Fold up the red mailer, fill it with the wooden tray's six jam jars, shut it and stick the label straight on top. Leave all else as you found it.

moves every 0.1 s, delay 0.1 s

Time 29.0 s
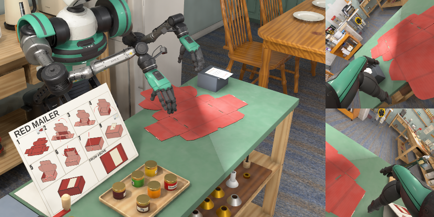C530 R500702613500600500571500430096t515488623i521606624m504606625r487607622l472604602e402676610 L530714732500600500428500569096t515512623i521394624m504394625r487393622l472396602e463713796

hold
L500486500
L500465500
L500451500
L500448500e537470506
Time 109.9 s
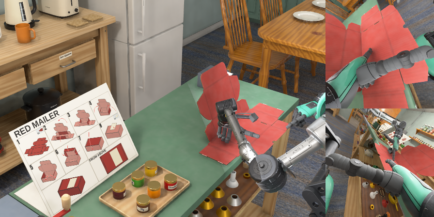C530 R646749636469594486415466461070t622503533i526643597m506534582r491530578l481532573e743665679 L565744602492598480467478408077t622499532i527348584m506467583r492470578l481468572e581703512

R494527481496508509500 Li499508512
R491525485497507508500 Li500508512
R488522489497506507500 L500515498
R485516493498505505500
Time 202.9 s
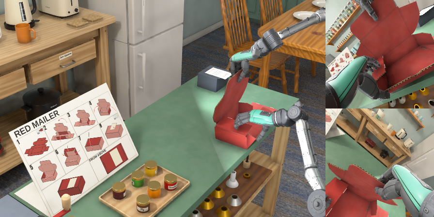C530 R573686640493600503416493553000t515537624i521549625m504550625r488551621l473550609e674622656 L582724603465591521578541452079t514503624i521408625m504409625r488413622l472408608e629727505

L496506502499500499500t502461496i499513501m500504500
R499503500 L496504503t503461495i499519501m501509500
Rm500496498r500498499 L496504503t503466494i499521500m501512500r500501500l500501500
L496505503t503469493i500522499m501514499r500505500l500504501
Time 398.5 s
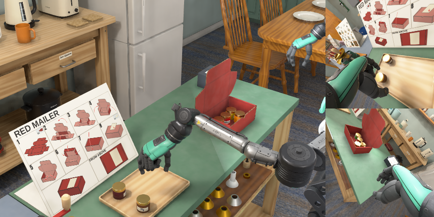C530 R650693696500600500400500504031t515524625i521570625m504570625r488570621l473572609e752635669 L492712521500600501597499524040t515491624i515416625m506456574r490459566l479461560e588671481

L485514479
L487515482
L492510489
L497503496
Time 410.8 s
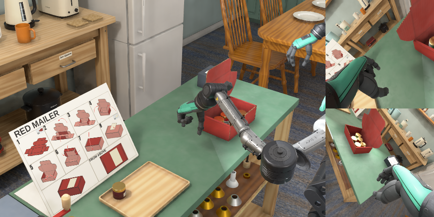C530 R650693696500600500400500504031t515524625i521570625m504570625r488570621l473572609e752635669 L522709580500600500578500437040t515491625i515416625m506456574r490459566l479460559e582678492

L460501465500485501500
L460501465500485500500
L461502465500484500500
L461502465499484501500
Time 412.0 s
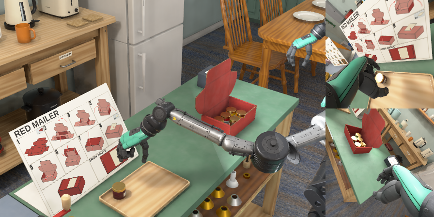C530 R650694696500600500400500504031t515524625i521570625m504570625r488570621l473572609e752635669 L473712534501600501600499498040t515491625i515416625m506456574r490459566l479460559e576675503

L477512480499496501500
L480514483
L486512488
L494506495
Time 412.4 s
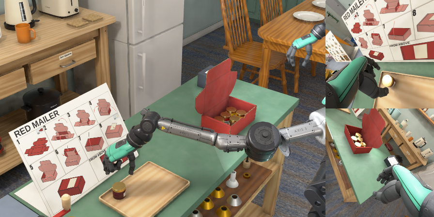C530 R650694696500600500400500504031t515524625i521570625m504570625r488570621l473572609e752635669 L465718527501600500600499502040t515491625i515416625m506456574r490459566l479460559e573673512

hold
hold
hold
hold
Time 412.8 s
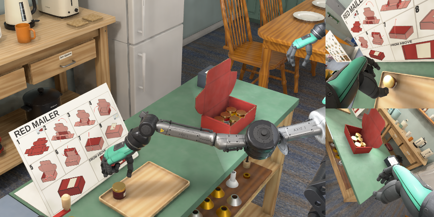C530 R650693696500600500400500504031t515524625i521570625m504570625r488570621l473572609e752635669 L465718526500600500600500501040t515491625i515416625m506456574r490459566l479460559e573673512

L500509500t500496500i500503500r500500499
L501517501t500492500i500507500m500500498r500500498l500500499
L502521501t500497500i500502500m500501500r500501500l500501500
L502520501t500502500i500499500m500500501l500501501
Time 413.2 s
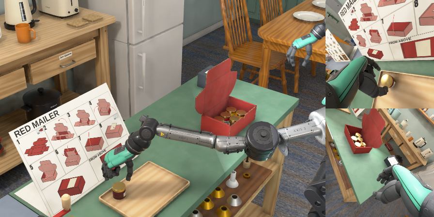C530 R650694696500600500400500504031t515524625i521570625m504570625r488570621l473572609e752635669 L465724527500600500600500501032t515485625i515420625m506456573r490460565l479461559e573676513

L502519500r500500501
L501517500
L500510500
hold
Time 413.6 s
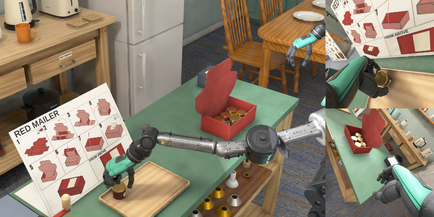C530 R650694696500600500400500504031t515524625i521570625m504570625r488570621l473572609e752635669 L466731527500600500600500501037t515489625i515418625m506456574r490460566l479461560e573678513

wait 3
Lt500497500i500503500
Lt500491500i500508500
Lt500488500i500512500
Lt500493500i500507500
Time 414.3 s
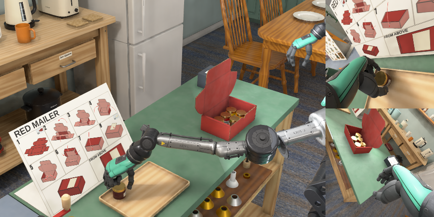C530 R650694696500600500400500504031t515524625i521570625m504570625r488570621l473572609e752635669 L466731527500600500600500501029t515484625i515423625m506456574r490460566l479461560e573678513

Lt500497499m500500499r500500499l500500499
Lt500491498i501509498m500500497r500500497l500499498
Lt501484496i502516496l501500497
Lt501485497m500500497r500500497l501499497
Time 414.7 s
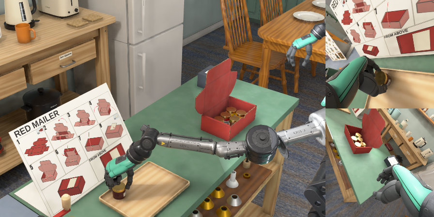C530 R650694696500600500400500504031t515524625i521570625m504570625r488570621l473572609e752635669 L466731527500600500600500501024t515480624i515427625m506456572r490460564l479461558e573678513

Lt501482496i502517496m500500497r500500497
Lm500500497r500500497l500500498
Lm500500497r500500497l500500498
Lm500500497r500500497l500500498
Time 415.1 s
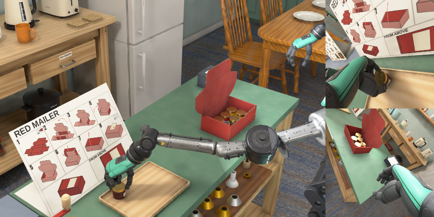C530 R650693696500600500400500504031t515524625i521570625m504570625r488570621l473572609e752635669 L466731527500600500600500501023t515480624i516427625m507456568r490460561l479460555e573678513

hold
Lm500500497r500499497l500499498
L501497500
L501487501m500500497l500499498
L502475501m500499498r499499499
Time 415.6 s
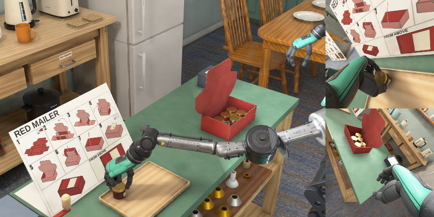C530 R650694696500600500400500504031t515524625i521570625m504570625r488570621l473572609e752635669 L466730527500600500600500501023t515480624i516427625m507456565r490459557l479459552e574678512

L503468503
L505467505
L509470508500501500500r500498499l500499500
L515474513500504500500e504495481
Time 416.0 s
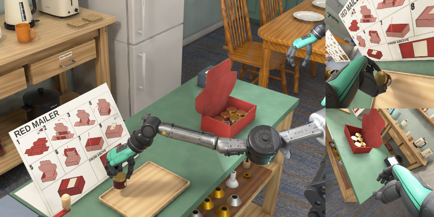C530 R650693696500600500400500504031t515524625i521570625m504570625r488570621l473572609e752635669 L468716529500600500600500501024t515480624i516427625m507455563r490458556l478459551e574675508

L523481520500507500500
L531487527500510499500
L537494533500514499500
L541497536501516499500
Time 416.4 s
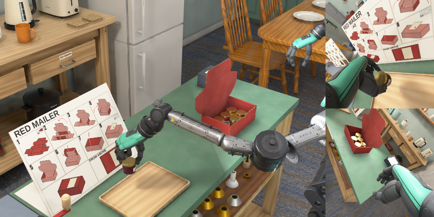C530 R650693696500600500400500504031t515524625i521570625m504570625r488570621l473572609e752635669 L479710540499600499599501487024t515480624i516427625m507455563r490457556l478458551e578676498

L543499538501516499500
L543499538501516499500
L543499538500516499500
L543499538500516499500
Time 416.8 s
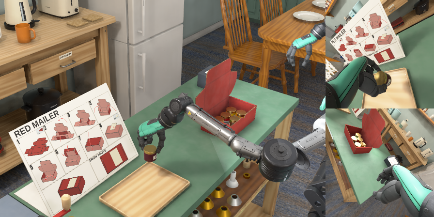C530 R650693696500600500400500504031t515524625i521570625m504570625r488570621l473572609e752635669 L495709554499600500594501467024t515480624i516427625m507455563r490457556l478458551e582677491

L543499538500517499500e502498496
L543499537500517499500
L543498538501516499500t502483496
L543500538501516498500
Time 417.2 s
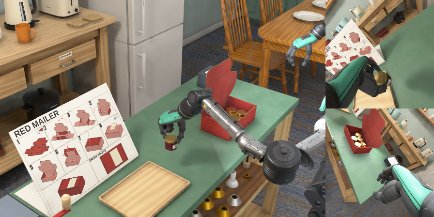C530 R650693696500600500400500504031t515524625i521570625m504570625r488570621l473572609e752635669 L513709571498600499584501446024t515480624i516427625m507455563r490457556l478458551e583677490

L543499538500516499500
L542498538500516499500
L542498538501516499500
L542498537501516499500
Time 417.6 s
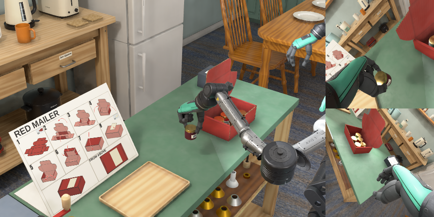C530 R650694696500600500400500504031t515524625i521570625m504570625r488570621l473572609e752635669 L530708587499600500569500428024t516480624i516427625m507455563r490457556l478458551e581680495

L540499535500516500500e493506518
L537499534500516500500e493505520
L532500531500516499500
L528501529500517499500
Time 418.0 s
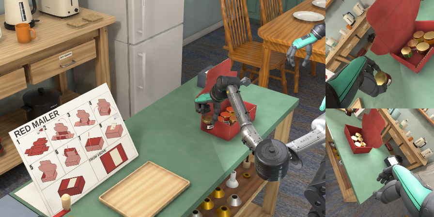C530 R650693696500600500400500504031t515524625i521570625m504570625r488570621l473572609e752635669 L547708603499600500550500413024t516480624i516427625m507455563r490457556l478458551e578683503

L523503526500517500500
L521503525501516500500
L520503525501516500500
L521503524500516500500
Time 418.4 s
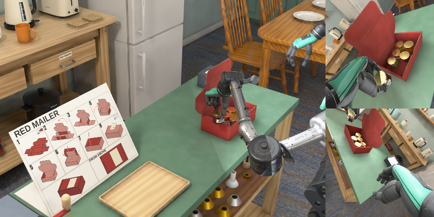C530 R650694696500600500400500504031t515524625i521570625m504570625r488570621l473572609e752635669 L556709614500600500528500404024t516480624i516427625m507455563r490457556l478458551e576686513

L520506523500516500500
L519509522501515500500
L517515519501513499500
L514518515500510499500
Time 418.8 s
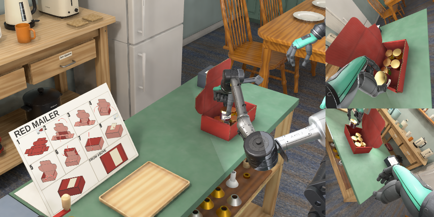C530 R650694696500600500400500504031t515524625i521570625m504570625r488570621l473572609e752635669 L564713625499600500505500400024t516480624i516427625m507455563r490457556l478458551e576689521

L508512508500506500500
L503504502
hold
hold
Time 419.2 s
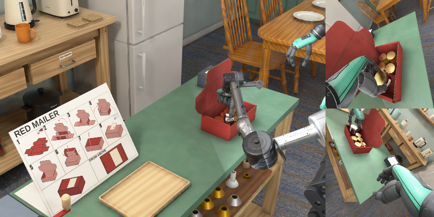C530 R650694696500600500400500504031t515524625i521570625m504570625r488570621l473572609e752635669 L567717628500600500497500400024t516480624i516427625m507455563r490457556l478458551e576690523

L500499500
hold
L500505500
L500516500
L500524500
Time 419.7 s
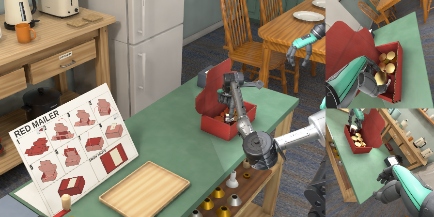C530 R650694696500600500400500504031t515524625i521570625m504570625r488570621l473572609e752635669 L567720628500600500497500400024t516480624i516427625m507455563r490457556l478458551e577692523

L499524500
L499520500
L500515500
L500510500
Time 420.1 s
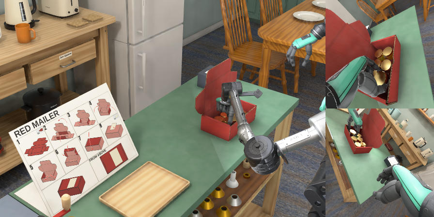C530 R650694696500600500400500504031t515524625i521570625m504570625r488570621l473572609e752635669 L567729628500600500497500400024t516480624i516427625m507455563r490457556l478458551e579695522

L500507500
L500505500
hold
hold
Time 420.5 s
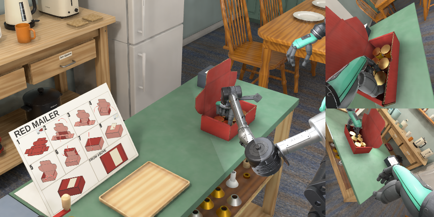C530 R650693696500600500400500504031t515524625i521570625m504570625r488570621l473572609e752635669 L567731628500600500497500400024t516480624i516428625m507455563r490457556l478458551e579696522

hold
Lt501491499i501509499
Lt500499500i500500501
Lt500501500i500499500
Lt500501500i500499500
Lt500502500i500498500
Lt500503500i500497500
hold
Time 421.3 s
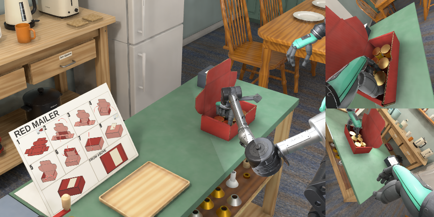C530 R650694696500600500400500504031t515524625i521570625m504570625r488570621l473572609e752635669 L567732628500600500497500400028t516483624i515425626m507455563r490457556l478458551e579696522

Li500498499
hold
hold
hold
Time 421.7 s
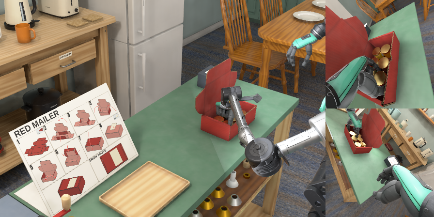C530 R650694696500600500400500504031t515524625i521570625m504570625r488570621l473572609e752635669 L567732628500600500497500400031t516485624i515423625m507455563r490457556l478458551e579696522

hold
L500494500
L500484500e495492500
L500475502500503500500m500501502r500501501l500501501
L498472505500509500500i500499501m500501505r500500503l500500503
